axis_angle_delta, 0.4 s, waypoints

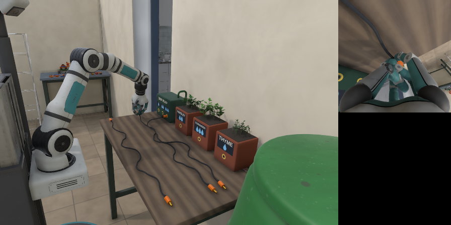R 558 372 842, 1 28 -96, 2 96 28, 21, tips 0 31 91, 10 -1 147, -7 -14 108, 2 -9 124, -9 -2 146. Base. Camera 95 -908 1338, 45 83 -34, 88 -47 2

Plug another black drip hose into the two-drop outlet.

position: 1.8 -0.6 1.9; rotation: -0.02 0.02 -1.00 15.7; gripper: 3.0; thumb: 0.0 -0.3 0.9; index: -1.1 0.0 -0.5; middle: -0.5 -0.3 -1.4; ring: 1.0 -0.7 -1.7; little: 1.0 0.1 -0.6
base: 0.1 0.0 -0.1
